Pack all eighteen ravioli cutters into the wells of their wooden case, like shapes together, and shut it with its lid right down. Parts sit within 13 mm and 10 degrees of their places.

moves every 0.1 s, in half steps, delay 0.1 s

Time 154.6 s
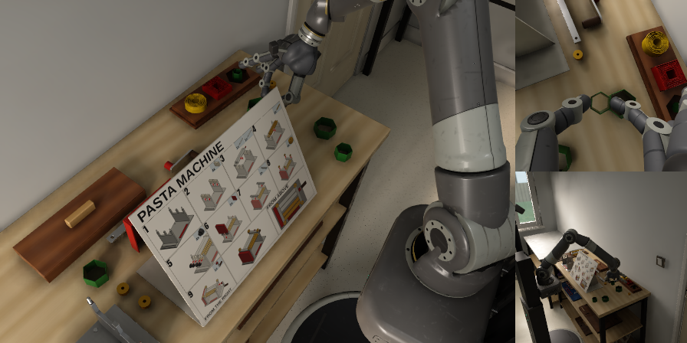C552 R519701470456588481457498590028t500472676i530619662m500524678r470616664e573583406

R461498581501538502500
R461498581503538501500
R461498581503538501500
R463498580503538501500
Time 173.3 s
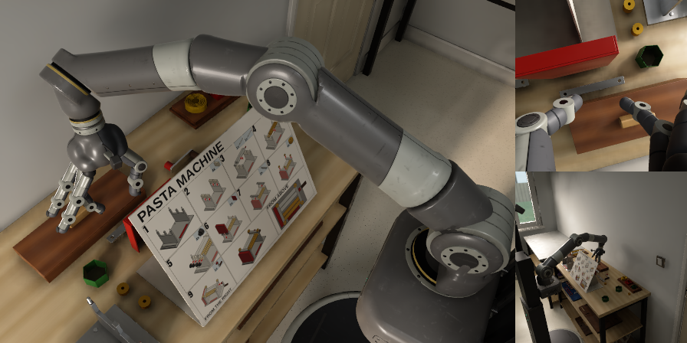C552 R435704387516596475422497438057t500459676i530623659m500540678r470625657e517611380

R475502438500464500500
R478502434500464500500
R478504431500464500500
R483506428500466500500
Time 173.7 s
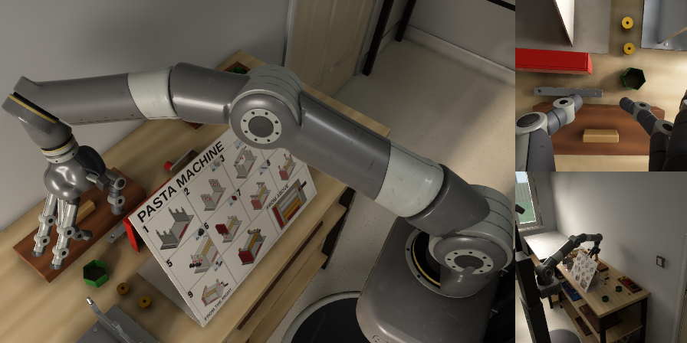C552 R430705373522596480443496418057t500459676i530623659m500540678r470625657e511618372

R487508426500466500500
R490512431500468500500
R494520440500474500500
R496526460500482500500
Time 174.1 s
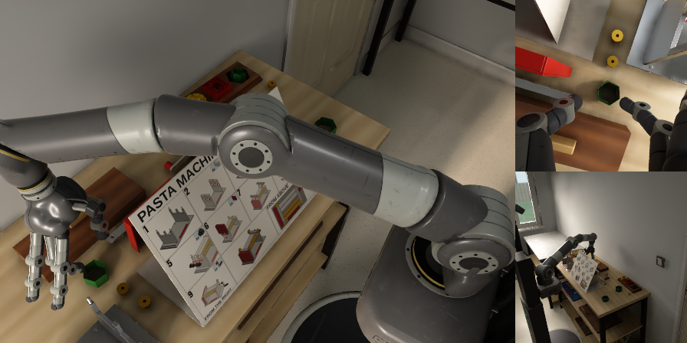C552 R427707357526596487465497406057t500459676i530623659m500540678r470625657e506623362

R499526479500490500500
R499518491
R501506497
hold
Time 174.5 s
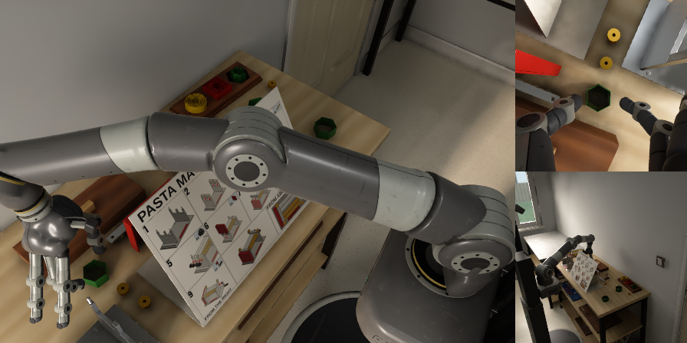C552 R426712353527595489472497404057t500459676i530623659m500540678r470625657e504626359

R501498502
hold
hold
R502508503
R504516507500498500500
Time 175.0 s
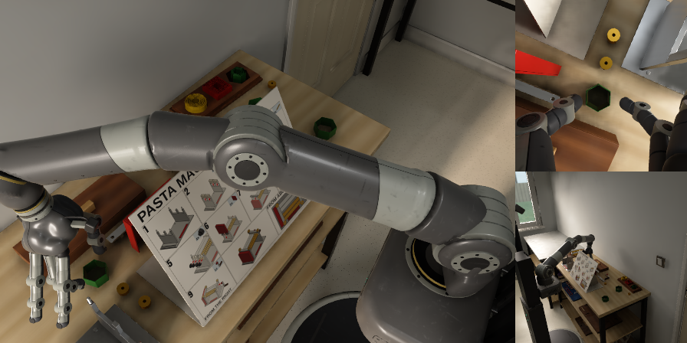C552 R426712353527596489471497404057t500459676i530623659m500540678r470625657e504626359

R503522505
R501524502
R500520500
R500514500
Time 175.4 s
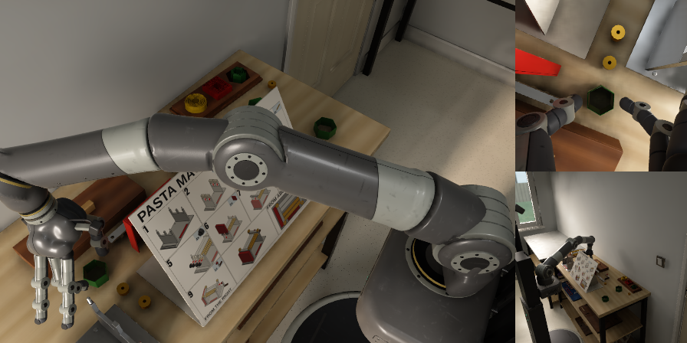C552 R427716354528595489472497404057t500459676i530623659m500540678r470625657e504627360

hold
R500502500
hold
hold
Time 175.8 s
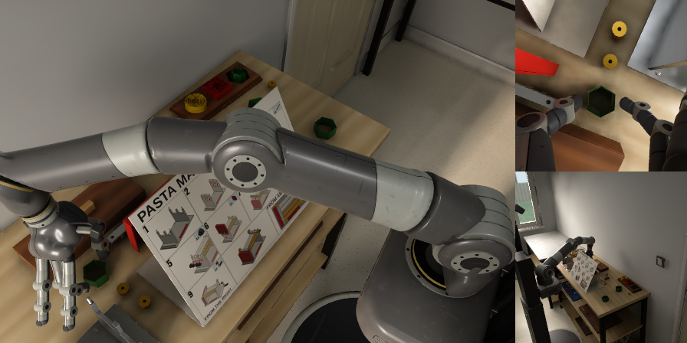C552 R427718354527596489472497404057t500459676i530623659m500540678r470625657e504628360

Rt500504500i500502498m500495500
Rt500507500m500493500
Rt500502499i500500499m500496499r500498501
Rt500503500i500502498m500497500r500500499
Rt500505500i500503497m500495500r500501499
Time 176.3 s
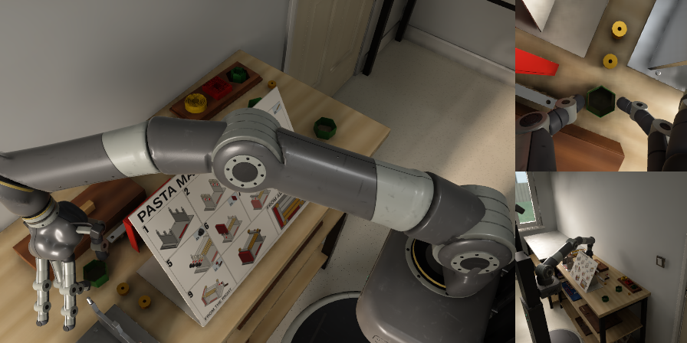C552 R427718354527596489472497404048t500463676i530622660m500534678r470624658e504628360

Rt500504500
Rt500505500m500495500
Rt500501500m500498499r500499501
R501498502i500502498m500497499r500496504
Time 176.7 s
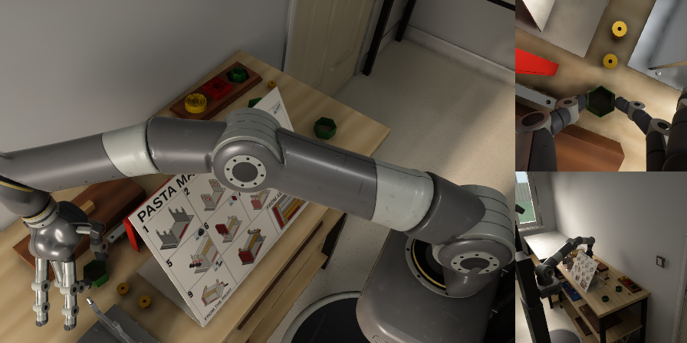C552 R427718354527596489472497404043t500465676i530620661m500531678r470625656e504628360

R501484502i500501499r500495505
R500466500t500502499i500500499m500496499r500495504
R499450503500502500500i500501499r500497502
R501444509500506500500
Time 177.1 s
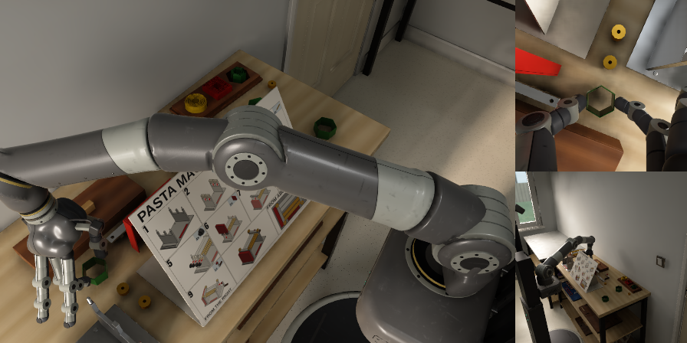C552 R427715354527596489472497404042t500465676i530618663m500531678r470620661e504626360

R501454525500514500500
R502468541500524500500
R503480554500530500500
R506488562500534500500i500503498r500505496
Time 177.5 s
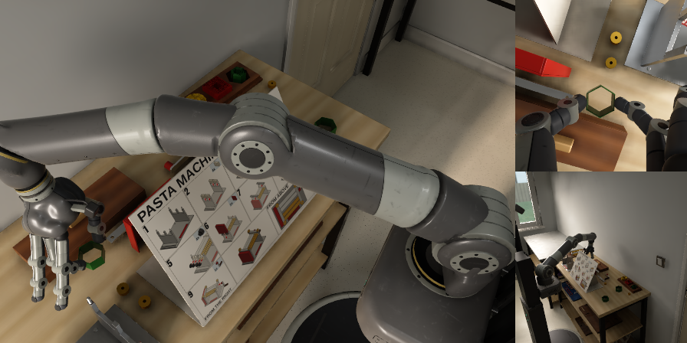C552 R427705359525596486462497408042t500466675i530617664m500531678r470614666e507621362

R509492563500536500500
R511494564500536500500
R513496563498536501500
R517496562498536501500
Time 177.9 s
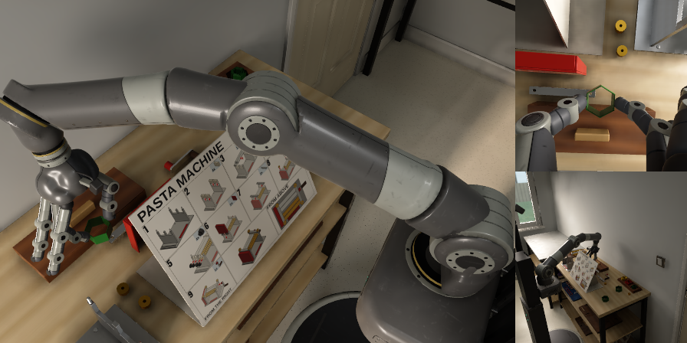C552 R429703373521596480438497421042t500466675i530619662m500531678r470616664e510618371

R522496562500536500500
R524496561500536500500
R524496558500536500500
R527496559500536500500
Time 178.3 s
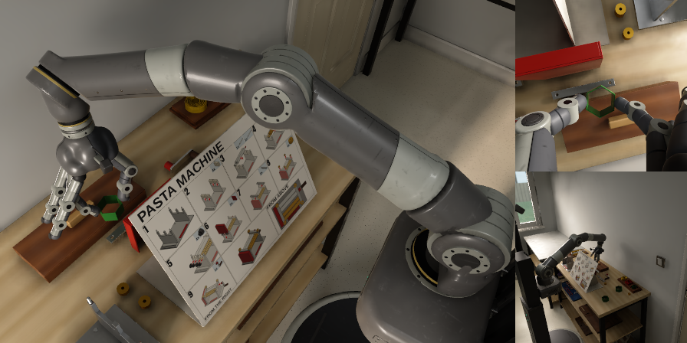C552 R433702386514596474419496442042t500466675i530619662m500531678r470617664e516612379

R529498558500536500500
R531498558500536500500
R534498559500536500500
R533496557500536500500
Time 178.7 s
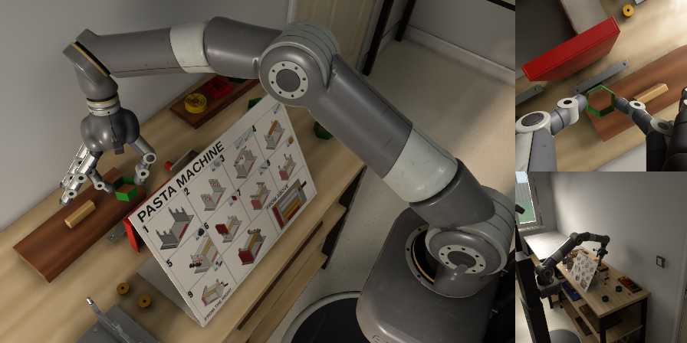C552 R439702399507596471406497467042t500466675i530619662m500531678r470617664e523606385

R535498556500536500500
R536498558500536500500
R536496558500536500500
R537498555500536500500
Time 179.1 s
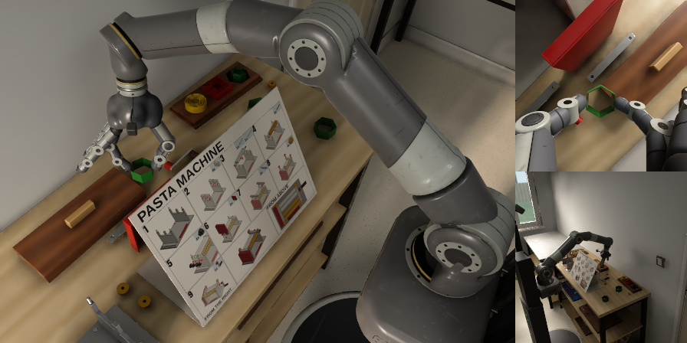C552 R447701412498596471400497495042t500466675i530619662m500531678r470617664e530600390

R538498557500536500500
R539498558500536500500
R538498557501536502500
R539498556500536500500
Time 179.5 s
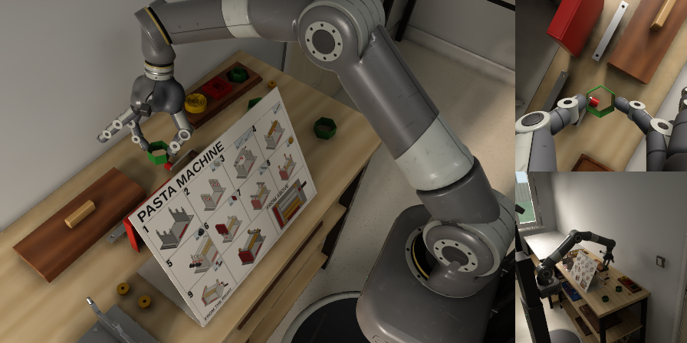C552 R455701425490596472403497523042t500466675i530619662m500531678r470617664e536595393

R539498556500536500500
R540500557500536500500
R538498557500536500500
R539498558500536500500
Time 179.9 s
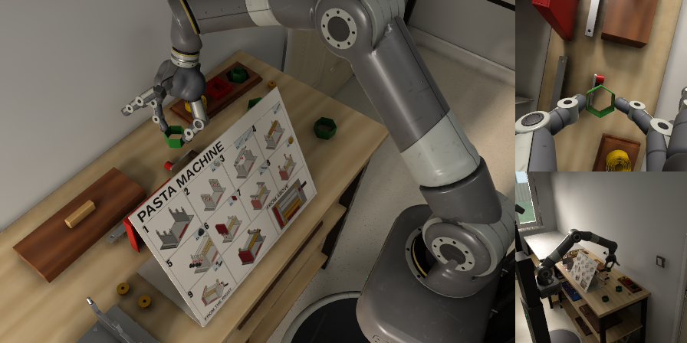C552 R463701438482595476413496550042t500466675i530619662m500531678r470617664e542592395

R540498557500536500500
R540498557502536499500
R539498558501536502500e511494503
R540498560501536502500
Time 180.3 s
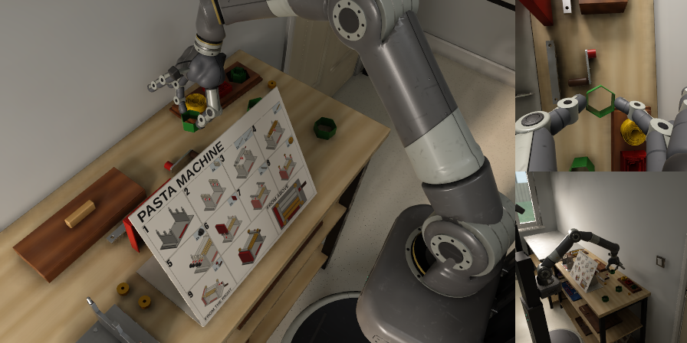C552 R472700451477596482431497572042t500466675i530619662m500531678r470617664e547590397

R540500560500536500500
R538498561500536500500
R536500562502536499500
R538500566502536499500
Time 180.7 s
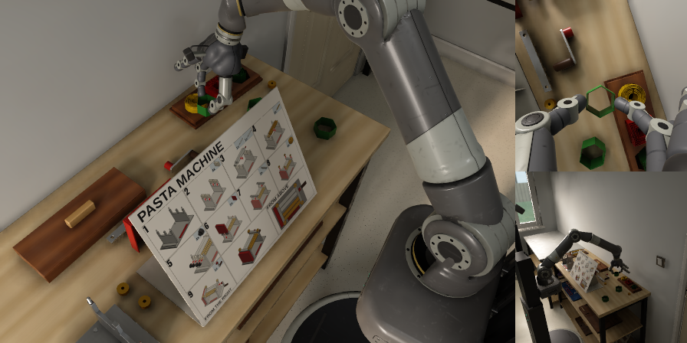C552 R481700464472595489454497589042t500466675i530619662m500531678r470617664e549590398

R540500567501536502500
R537498571501536502500
R536500577500536500500
R532502581500536500500
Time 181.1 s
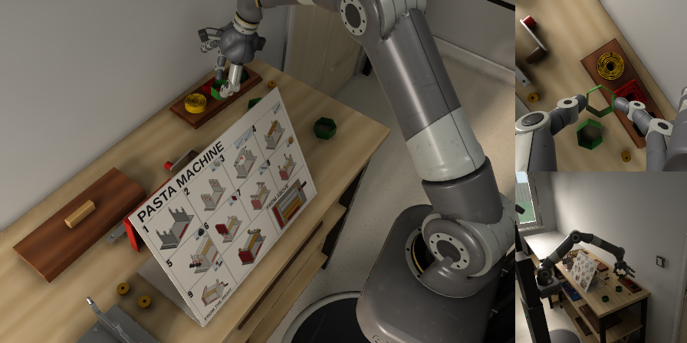C552 R489700480470595498481496598042t500466675i530619662m500531678r470617664e550591402

R530502590502534499500
R529504592502532499500
R523512587500528500500
R518520574501522502500
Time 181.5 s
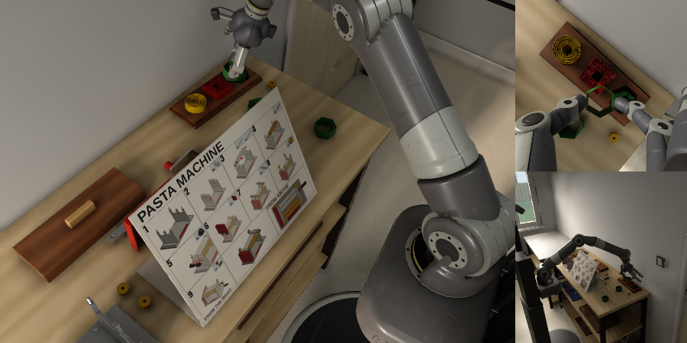C552 R496700500471596505507497600042t500466675i530619662m500531678r470617664e550600410

R509526549503514501500
R503526524503508501500
R501516509
hold
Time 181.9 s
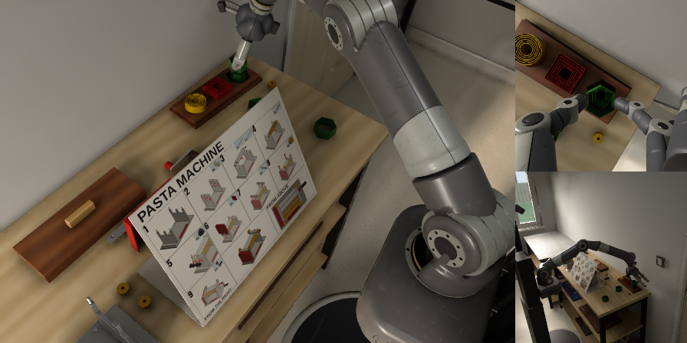C552 R499706511472596509519497598042t500466675i530619662m500531678r470617664e549609417

hold
hold
R500504500
R501508502500498500500
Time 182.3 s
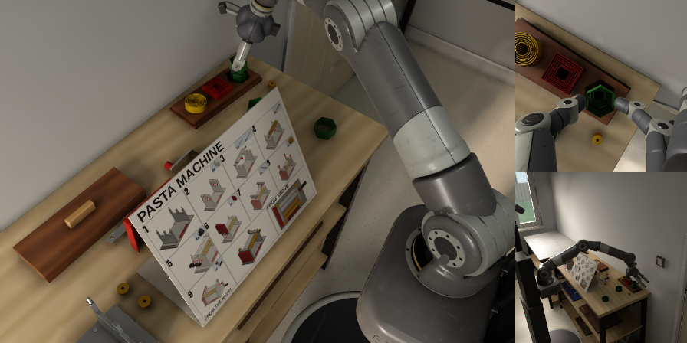C552 R499706512472596509520496598042t500466675i530619662m500531678r470617664e549609417

R501510502
R500510500
R502512499
R502516499
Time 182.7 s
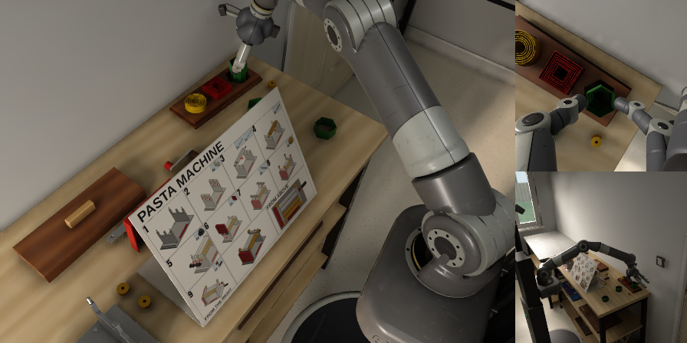C552 R499708512472596509519496598042t500466675i530619662m500531678r470617664e549610417

R500518500
R497520499
R497522499
R499522498
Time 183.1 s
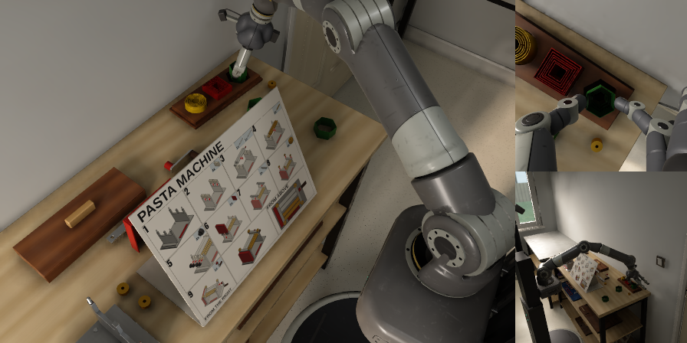C552 R499712512472596509519496598042t500466675i530619662m500531678r470617664e549612418

R500514500
R500508500
hold
hold
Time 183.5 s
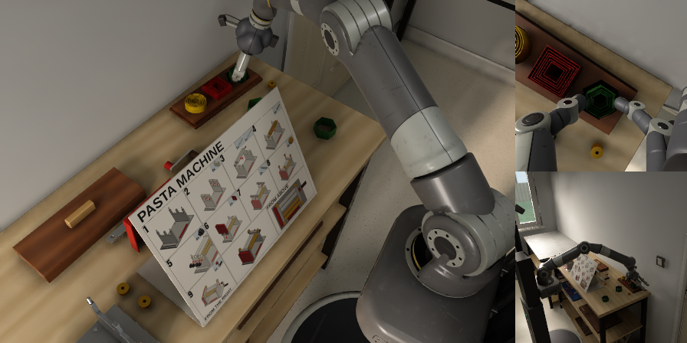C552 R499716512472596509519496598042t500466675i530619662m500531678r470617664e548613419

hold
Rt500502500m500498500r500502498
Rt500501500m500499500r500501499
R500498500t500499500m500501500r500501500
Rt500498500m500502500
Rt500496500m500503500
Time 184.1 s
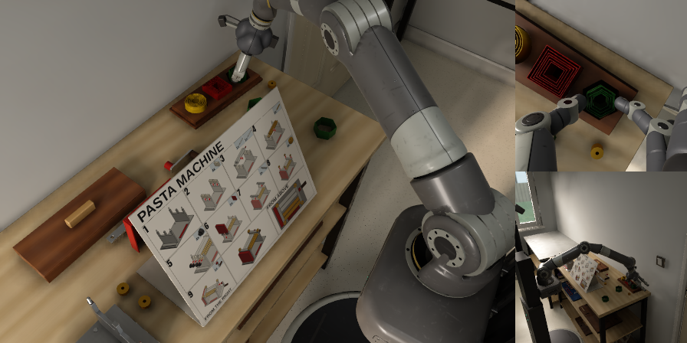C552 R499716512472596509519496598043t500465676i530619662m500532678r470615665e548613419

Rt500495500m500504500r500501499
Rt500491500i500502498m500510500r500504497
Ri500504497r500506495
Ri500504496r500506495
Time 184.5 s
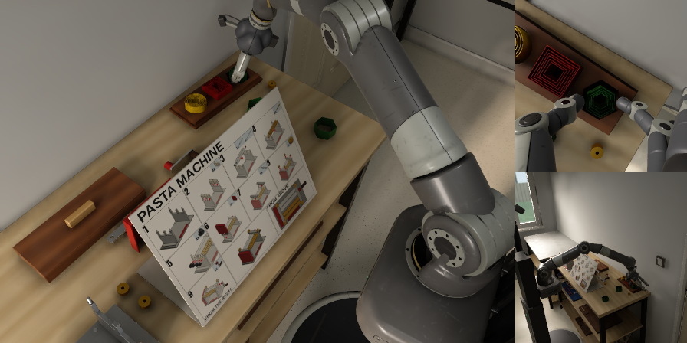C552 R499716512472596509519496598052t500461676i530620662m500536678r470617663e548613419

Ri500504497r500505496
R500498500
R500486500
R502472499
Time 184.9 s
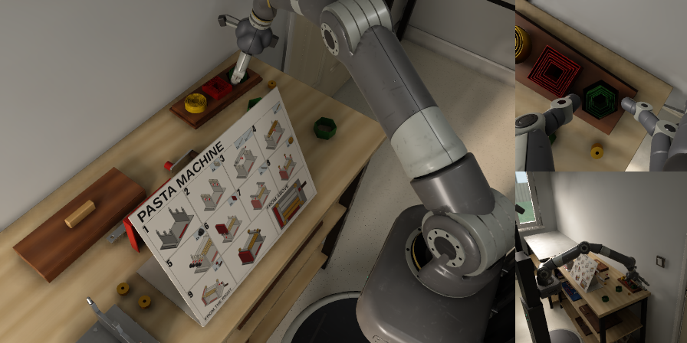C552 R499716512472596509519496598063t500456676i530624658m500542678r470624658e548613419

R504458495r500501499
R509452492499502498500
R523460481r500502498
R538474470498502497500
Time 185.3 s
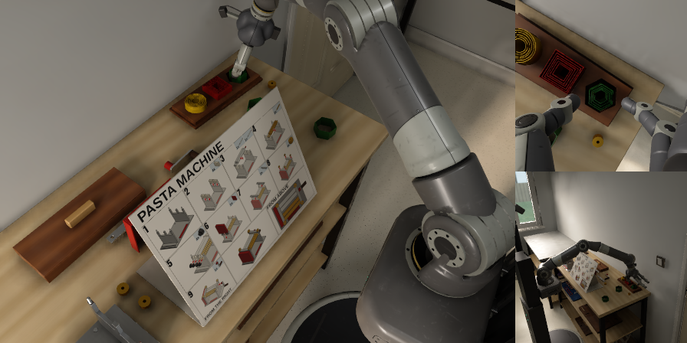C552 R500707511472596509520496598064t500455676i530625657m500543678r470623659e549609416

R555486456498502497500
R566494447499502494500
R572498441499502494500r500503497
R575498439499502494500
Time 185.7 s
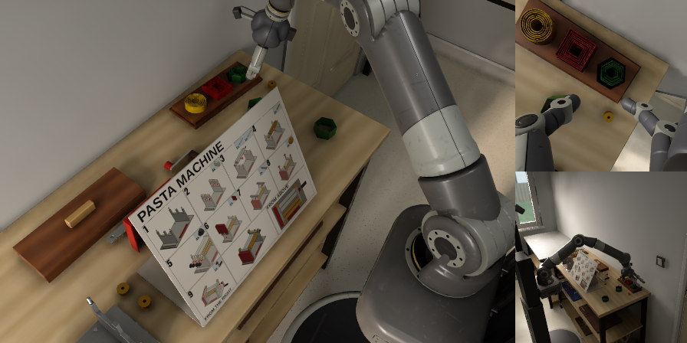C552 R511704502475596509521496598064t500455676i530625657m500543678r470623659e554596409

R577500438497502495500
R577500438497502495500
R577502438497502495500
R577502438497504495500
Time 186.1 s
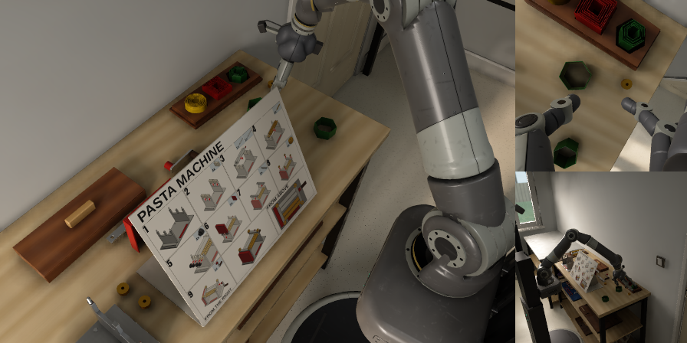C552 R528704488478597509523496597064t500455676i530624657m500543678r470622659e561584400

R577502438497504492500
R576504441497502492500
R573506443497502495500
R568508446497502495500
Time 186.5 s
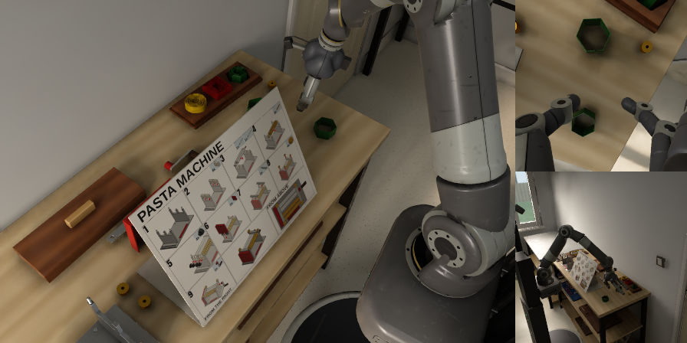C552 R545704474482598509525496597064t500455676i530624657m500543678r470622659e568575391

R555516456497502495500
R539524468497502495500
R523530481
R511528491499500498500
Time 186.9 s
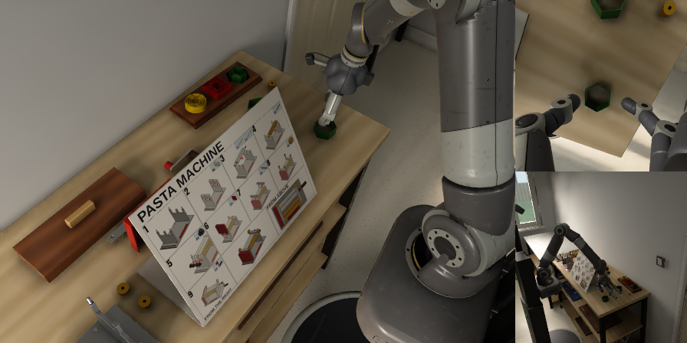C552 R558708464485599508527496596064t500455676i530624657m500543678r470622659e572572387

R503518498
hold
hold
hold
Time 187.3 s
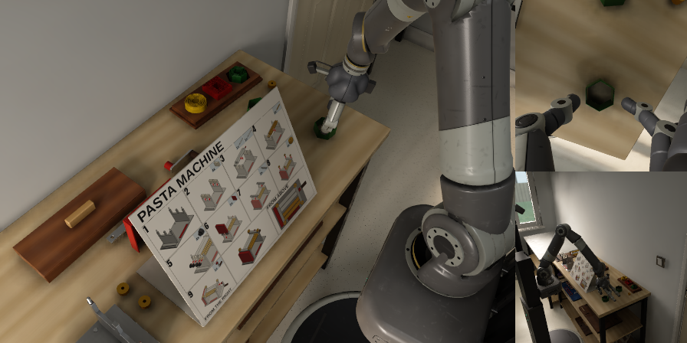C552 R559712463486599507527497596064t500455676i530624657m500543678r470622659e572573389

R497508499
R497518499500498500500
R497522499
R500522500
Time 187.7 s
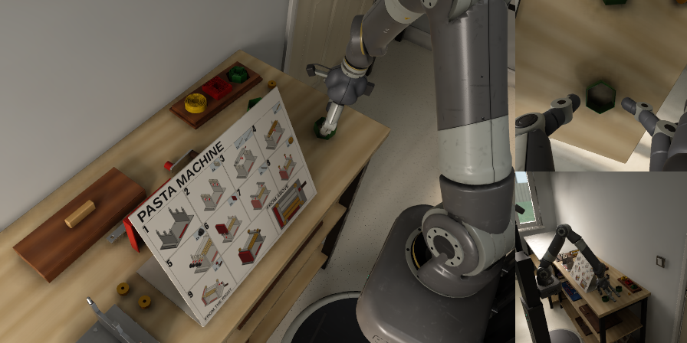C552 R559714463486599507526497597064t500455676i530624657m500543678r470622659e572573390

R500518500
R500514500
R500508500
hold
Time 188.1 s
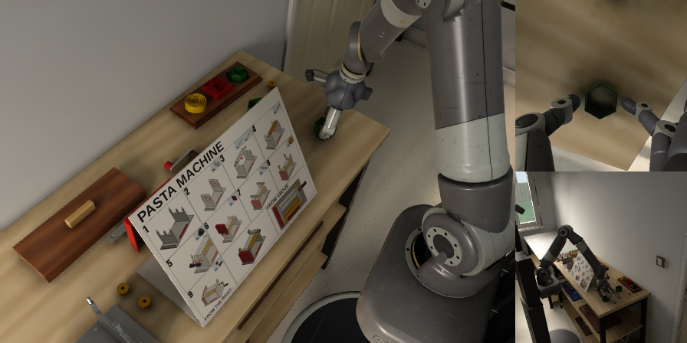C552 R559718463486599507526497597064t500455676i530624657m500543678r470622659e571575393

hold
Rt500504500m500496500r500502498
Rt500506500m500494500
Rt500502500i500498502m500497500r500501499
Rt500502500i500500499m500497500r500503497
Rt500505500m500495500
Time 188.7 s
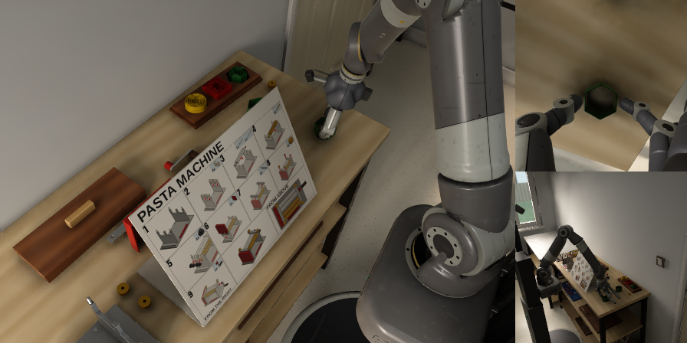C552 R559718463485599507526497597056t500459676i530624657m500538678r470621660e571575393

Rt500505500
Ri500503497m500495500
Rt500501500m500499500
R500498500t500501500i500503497m500497499r500502498
R500484500i500501499r500500499
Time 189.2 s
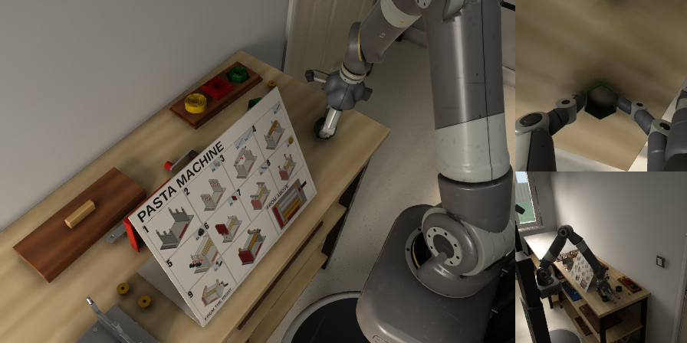C552 R559718463485599507526497597049t500462676i530620661m500535678r470621660e571575393

R500468500t500502500m500496499r500499500
R498450501i500501499
R495440503500502500500r500502498
R482448513499508498500
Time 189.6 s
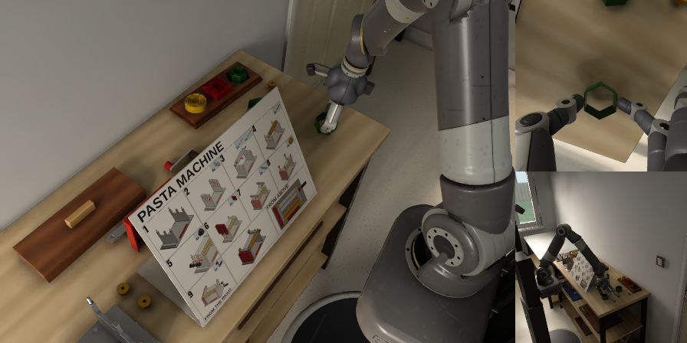C552 R559713463485599507526497597049t500462676i530618663m500534678r470616664e572573389

R466464526499516498500
R446478543500524500500
R434486553500530500500
R427492557500534500500
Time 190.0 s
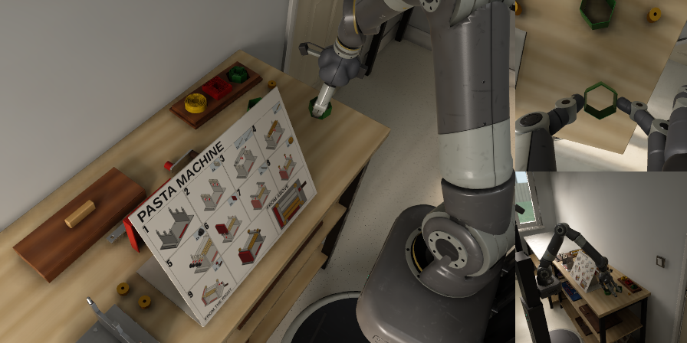C552 R552702469487599509537496593049t500462676i530616664m500534678r470615666e569572386

R422494560500534500500
R422496560500534500500e433544521
R422496560503536501500
R420496561503536501500
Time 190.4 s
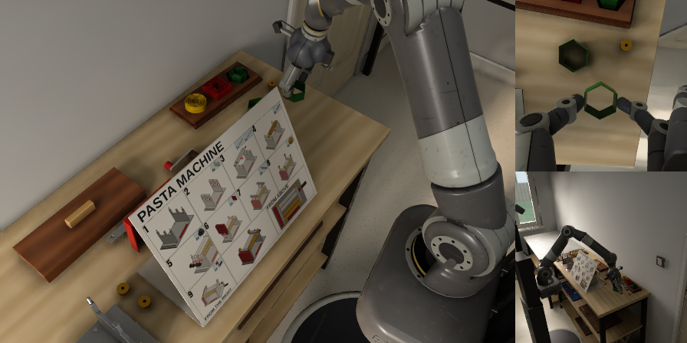C552 R535701482490599511560497580049t500462676i530616664m500534678r470615666e555581391

R422494560501536502500
R422496560501534502500
R425498561503534501500
R424500559503534501500
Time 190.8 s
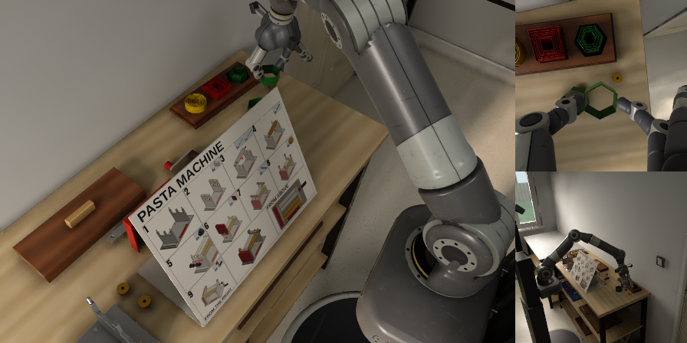C552 R517700496494599514580497560049t500462676i530616664m500534678r470615666e542594397

R429502556503532501500
R442510548501526502500
R455520537501520502500
R473526524503512501500
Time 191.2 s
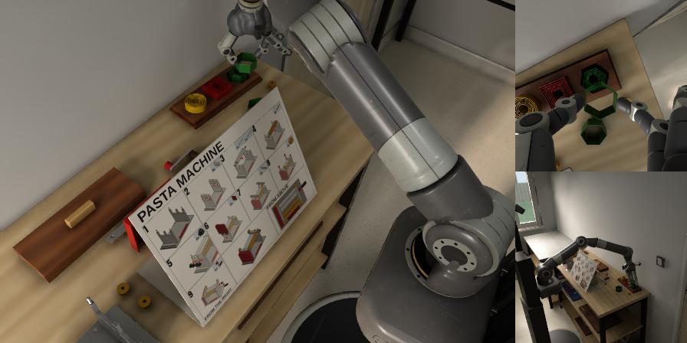C552 R502701508498599515592496538049t500462676i530616664m500534678r470615666e534612406

R489528512503506501500
R497518502
hold
R500500500501498502500
